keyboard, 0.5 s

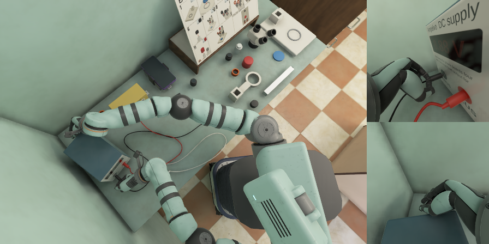R -421 808 170, -53 69 -49, -45 26 85, 3, tips 13 30 105, 18 46 106, 4 46 105. L -248 904 -7, -55 83 12, 57 26 78, 0, tips 14 -32 89, 16 -43 91, 6 -38 52. Base. Camera 940, 1 96 26, 100 -1 0

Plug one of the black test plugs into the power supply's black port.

R> z12 thumb 2 11 1
